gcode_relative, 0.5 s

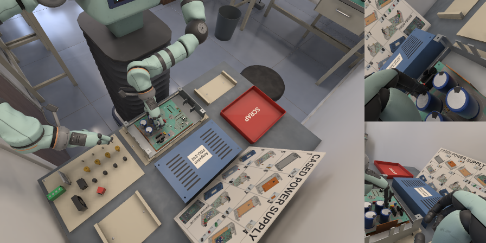R 380 -344 151, -12 49 -86, 83 52 18, 10, tips 14 23 90, 14 56 92, 5 37 62. L 381 -157 48, 1 -1 -100, -100 4 -1, 61, tips 13 -2 105, 18 -77 107, 3 -75 105. Base. Camera 699 -352 731, -31 37 -88, 65 75 8

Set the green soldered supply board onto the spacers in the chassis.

T1 G91 G1 X0.0 Y0.0 Z0.0 A0.0 B0.0 C0.0 S12.6
T1 M100 (thumb) -0.1 -3.5 4.0
T1 M100 (index) -0.5 4.6 5.1
T1 M100 (middle) 0.3 0.4 4.6
T2 G91 G1 X0.3 Y0.5 Z-3.6 A0.0 B0.0 C0.0 S46.5
